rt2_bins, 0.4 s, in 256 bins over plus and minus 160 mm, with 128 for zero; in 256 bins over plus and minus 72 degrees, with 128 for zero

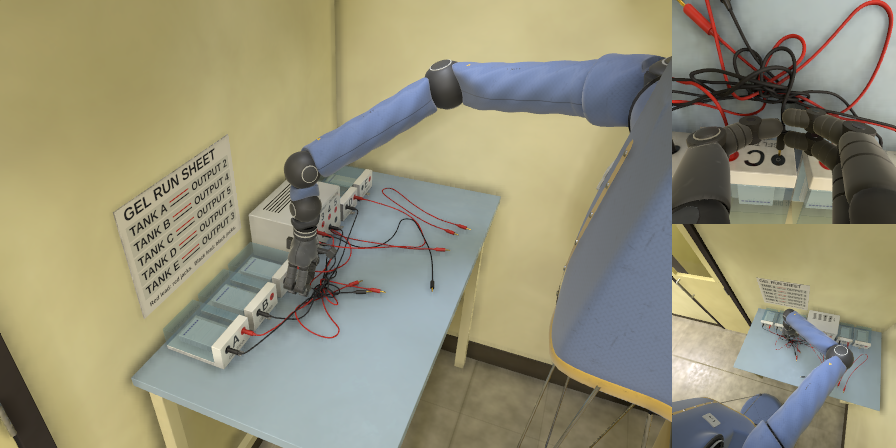R 813 -97 42, 8 2 -100, -15 99 0, 0, tips 0 -14 159, 15 7 159, -15 11 160. Base. Camera 136 843 1016, 43 -71 -55, -86 -51 -2

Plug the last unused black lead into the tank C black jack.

0 136 128 128 128 128 128 255 128 128 128 128 128 128 128 128 128 128 128 128
